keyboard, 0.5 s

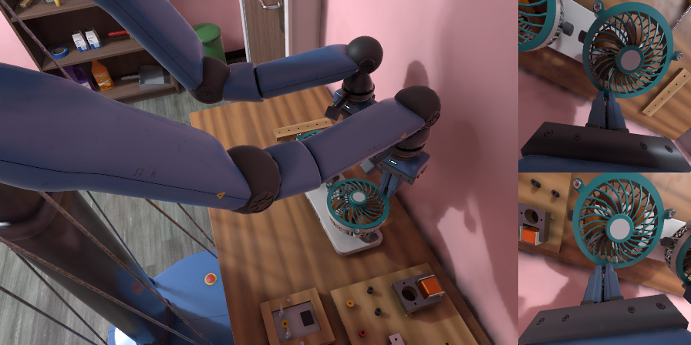R 231 625 460, 0 100 0, -69 0 72, 7. L 175 626 627, 0 100 0, -56 0 83, 7. Base. Camera 768, -6 76 64, 100 8 0

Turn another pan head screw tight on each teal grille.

R> e64 x7 L> a1 w1 e64 x7
